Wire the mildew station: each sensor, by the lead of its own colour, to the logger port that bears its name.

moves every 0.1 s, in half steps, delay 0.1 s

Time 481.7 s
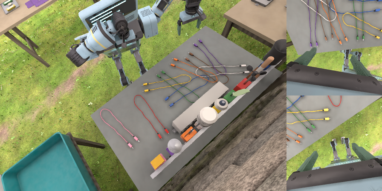C565 R451679408501600500405501469110e382653386 L541675431500600500405500469110e534642504

hold
R500496500 L500496500
R500486502e508502494 L500486502e508494500
R500472502e514496493 L500474502e512486500
R500462502e512486496 L500462502e510474500
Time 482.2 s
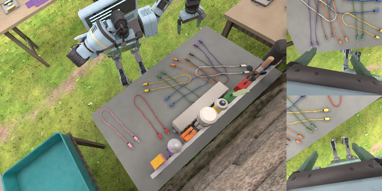C565 R451676408501600500405501469110e384653385 L542671431500600500405500469110e535640504

R500454500498500500500e512478500 L498452502500500500500e504466498
R500446500e512472504 L498446500e500460498
R500452500e508470504 L500454500e500460498
R500460500e504468504 L500460500e502462500
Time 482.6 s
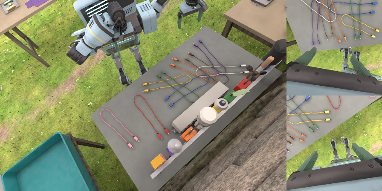C565 R451666408501600500405501468110e386648385 L541662432500600500405500469110e535634504

R500458500e500464506 L502458500e502462500
R500456500e500460506 L502454500498500500500e500460500
R500456500e498458506 L500456500e500460500
R500458500e496458506 L498458500e500460500
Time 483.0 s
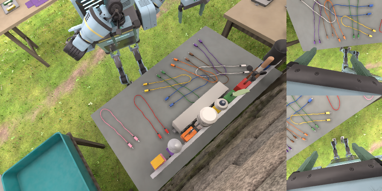C565 R451656408501600499405500468110e386638387 L541651432500600499405500469110e535623504

R500456500e498458508 L500458500e498458498
R500458500e498458506 L500458498e498460498
R500460500e496460506 L500460498e500460498
R500460500e496460506 L500460500e500460500
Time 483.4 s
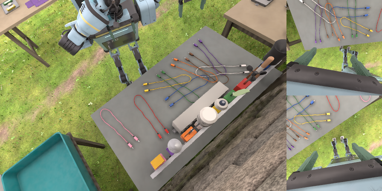C565 R451646408501600499405500469110e386629389 L541642431500600499405500469110e535615504

R500460500e496460506 L500460500e500460500
R500466498e496462504 L500466500e502460498
R500476496e494468500 L500476498502500500500e504462500
R502488496502500500500e496482498 L502490496e506478498
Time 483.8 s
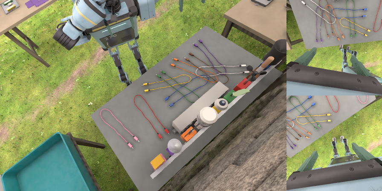C565 R451640408501600499405500469110e385622390 L541635432500600499405500469110e535608504

R502498498 L502500496e504496496
hold
R500498502
hold
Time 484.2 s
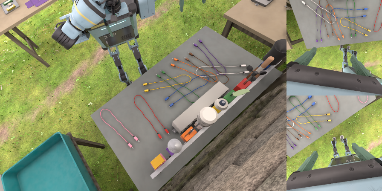C565 R451639408500600501405501469110e385621389 L542635431500600500405500469110e536606503

hold
B503501502
B510503507
B522506515
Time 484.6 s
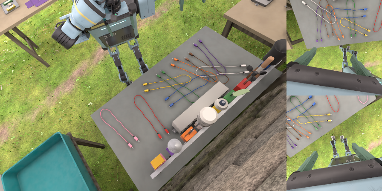C565 R452639408501600500405501468110e386621389 L542634431500600500405500468110e536605503

B533510523
B543514531
B551517536
B557519540
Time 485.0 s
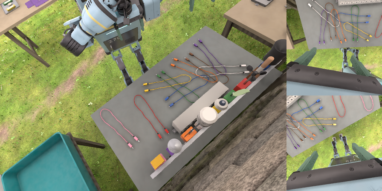C565 R471639396501600500408501460110e407621371 L558634428500600500408500460110e546605499

B561520543
B562520544
B561520543
B558519541
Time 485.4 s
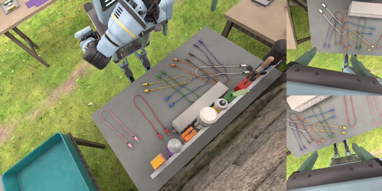C565 R500639382500600501415501448110e440621350 L583635425500600500414500448110e562606495

B553518538
B545515533
B536512526
B526508519
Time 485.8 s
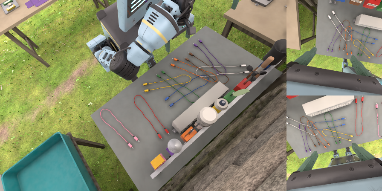C565 R524639375500600501420500440110e467621337 L603635426500600500420500440110e574606493

B515504511
hold
hold
hold
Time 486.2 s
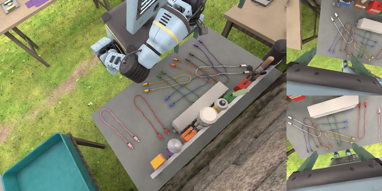C565 R528639374500600501421501438110e472621335 L605634427500600500421500438110e576605493

hold
hold
hold
hold
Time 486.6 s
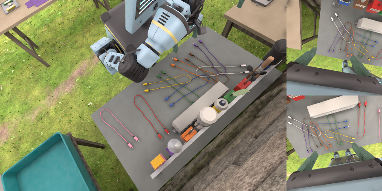C565 R528639374500600501421501438110e472621335 L605635427500600500421500439110e575605493

hold
hold
L502502502
L504506508
